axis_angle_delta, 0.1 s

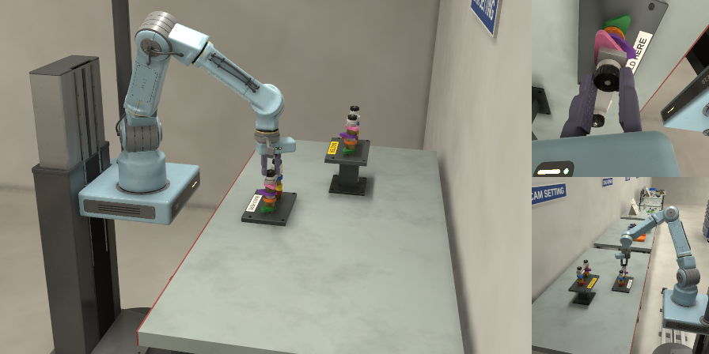R 480 -143 141, 0 0 -100, -88 -48 0, 25. Base. Camera 790 -1773 783, -17 91 -37, 98 20 2

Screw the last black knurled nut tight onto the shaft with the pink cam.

position: -0.2 0.3 0.0; rotation: 0.00 0.00 -1.00 13.7; gripper: 1.8
base: 0.0 0.0 0.0
